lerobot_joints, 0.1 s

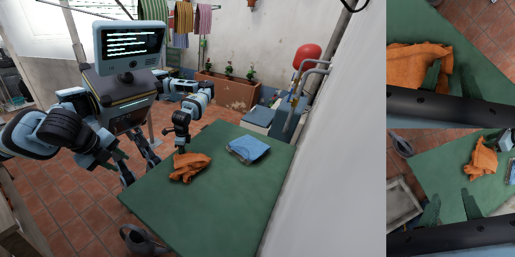R joints 135 53 -76 82 -61 95 -143, 563 -276 1003, 0 50 -87, 0 87 50, 38. L joints 131 22 -99 101 -86 82 -68, 498 60 798, 0 0 -100, -56 83 0, 35. Torso joints 281. Base. Camera 1011 -416 1409, -57 62 -55, 72 69 3
{"right_j1.pos": 135.3, "right_j2.pos": 52.8, "right_j3.pos": -76.3, "right_j4.pos": 82.2, "right_j5.pos": -61.1, "right_j6.pos": 95.5, "right_j7.pos": -142.9, "right_grip.pos": 35, "left_j1.pos": 130.9, "left_j2.pos": 22.5, "left_j3.pos": -99.1, "left_j4.pos": 100.7, "left_j5.pos": -86.0, "left_j6.pos": 82.2, "left_j7.pos": -68.2, "left_grip.pos": 32, "t1.pos": 281.0, "forward.pos": 0.0, "left.pos": 0.0, "turn_left.pos": 0.0}

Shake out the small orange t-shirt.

{"right_j1.pos": 135.3, "right_j2.pos": 52.8, "right_j3.pos": -76.3, "right_j4.pos": 82.2, "right_j5.pos": -61.1, "right_j6.pos": 95.5, "right_j7.pos": -142.9, "right_grip.pos": 35, "left_j1.pos": 130.5, "left_j2.pos": 22.4, "left_j3.pos": -99.4, "left_j4.pos": 100.6, "left_j5.pos": -86.3, "left_j6.pos": 81.8, "left_j7.pos": -68.2, "left_grip.pos": 32, "t1.pos": 281.0, "forward.pos": 0.0, "left.pos": 0.0, "turn_left.pos": 0.0}
